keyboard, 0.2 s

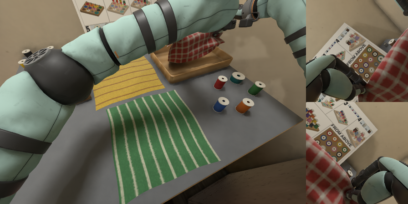R 232 196 486, -16 93 33, -40 -37 84, 0, tips 12 29 104, 18 40 105, 3 40 106. L 78 186 416, -9 93 36, 22 38 -90, 0, tips 12 -35 104, 18 -41 105, 3 -38 104. Base. Head 0 28. Camera 317, 0 80 60, 100 0 0

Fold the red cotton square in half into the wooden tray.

R> d1 r11 w1 i2 j1 L> r12 w1 i2 j1
